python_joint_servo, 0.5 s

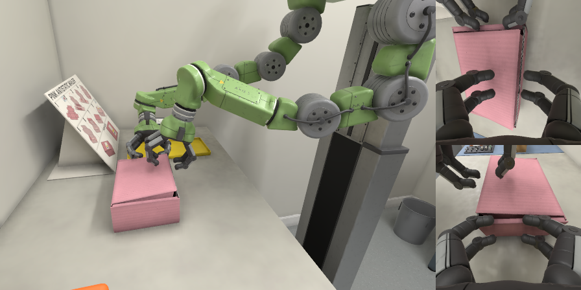R joints 8 34 27 17 91 -112 20, 614 -67 61, -5 82 -57, 100 5 0, 42, tips 19 -29 130, 18 29 130, -18 29 131, -18 -29 130. L joints -20 -7 65 51 33 -110 58, 572 26 93, 31 -7 -95, -95 -5 -30, 43, tips 19 30 131, 18 -29 131, -18 -30 131, -18 30 130. Torso joints 762. Base. Camera 598 630 410, -26 -89 -39, -97 25 7
right.servo_j([0.138, 0.595, 0.464, 0.290, 1.580, -1.952, 0.346])
right.gripper.move(0.042)
right.move_thumb(0.019, -0.029, 0.130)
right.move_index(0.018, 0.029, 0.130)
right.move_middle(-0.018, 0.029, 0.131)
right.move_ring(-0.018, -0.029, 0.130)
left.servo_j([-0.357, -0.130, 1.135, 0.887, 0.576, -1.914, 1.010])
left.gripper.move(0.043)
left.move_thumb(0.019, 0.030, 0.131)
left.move_index(0.018, -0.029, 0.131)
left.move_middle(-0.018, -0.030, 0.131)
left.move_ring(-0.018, 0.030, 0.130)
torso.move(0.762)
base.move(0.000, 0.000, 0.000)

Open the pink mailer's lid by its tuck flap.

right.servo_j([0.135, 0.648, 0.382, 0.280, 1.554, -1.916, 0.299])
right.gripper.move(0.043)
right.move_index(0.018, 0.030, 0.130)
right.move_ring(-0.018, -0.029, 0.131)
left.servo_j([-0.393, -0.078, 1.084, 0.838, 0.481, -1.897, 1.045])
